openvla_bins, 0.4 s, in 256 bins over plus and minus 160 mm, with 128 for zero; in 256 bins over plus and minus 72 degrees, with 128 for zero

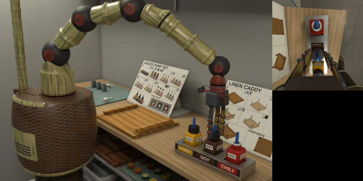R 325 172 1310, 0 96 28, -74 19 -65, 46. Base. Camera 664, 0 -96 -28

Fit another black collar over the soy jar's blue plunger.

128 128 128 128 202 149 75 128 128 128
